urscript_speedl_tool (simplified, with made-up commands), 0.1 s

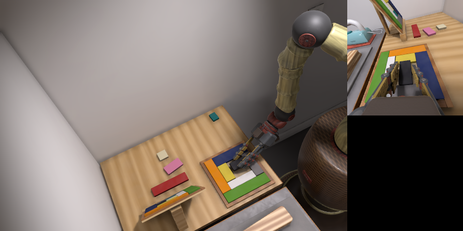R 123 1186 627, -68 59 -44, -42 17 89, 38. Base. Camera 1239, -12 79 60, 99 14 0

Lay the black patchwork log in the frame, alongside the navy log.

speedl(in_tool([0.000, 0.000, 0.000, 0.00, 0.00, 0.00]), a=5)
rq_move(197)
set_base([0.000, 0.000, 0.00])
